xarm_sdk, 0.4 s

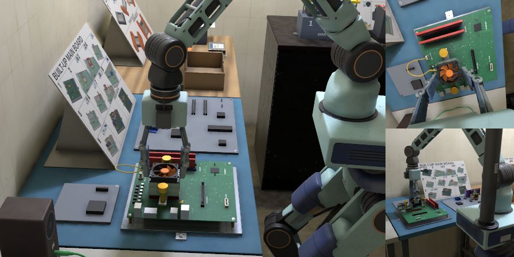R 478 252 95, 0 1 -100, -100 -7 0, 70. Base. Camera 344 1208 727, 7 -88 -48, -100 -9 3
arm.set_servo_cartesian([478.1, 252.0, 95.3, -179.9, 0.4, -86.0])
arm.set_gripper_position(428)
base.move(0.0, 0.0, 0.0)

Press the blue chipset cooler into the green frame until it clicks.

arm.set_servo_cartesian([478.5, 249.7, 111.3, -179.9, 0.4, -86.0])
arm.set_gripper_position(317)
base.move(0.0, -0.1, 0.0)
